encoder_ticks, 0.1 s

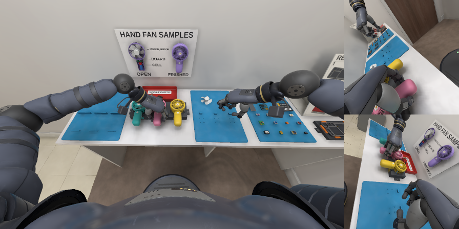R joints 100 85 -100 131 95 -52 -7, 399 -250 125, 0 0 -100, 61 79 0, 15, tips 17 26 107, 17 68 108, 7 43 74, -10 40 66, -21 39 60. L joints 70 43 -80 110 97 -60 -36, 430 57 50, -1 -1 -100, 11 99 -1, 33, tips 25 -22 124, 23 -70 125, 9 -69 125, -10 -43 55, -22 -42 51. Torso joints 621. Base. Head -2 55. Camera 120 -2 522, 57 -2 -82, -4 -100 0
3181,3012,905,3540,3124,1454,1963,15,17,26,107,17,68,108,7,43,74,-10,40,66,-21,39,60,2849,2534,1141,3295,3152,1361,1634,33,25,-22,124,23,-70,125,9,-69,125,-10,-43,55,-22,-42,51,621,0,0,2048,2025,2674

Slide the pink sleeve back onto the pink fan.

3182,3012,905,3541,3123,1454,1965,15,17,25,107,17,68,108,6,44,74,-10,40,66,-21,39,60,2847,2542,1141,3308,3142,1367,1647,37,24,-20,124,22,-74,125,9,-73,124,-10,-43,56,-22,-42,51,621,0,0,2048,2026,2672
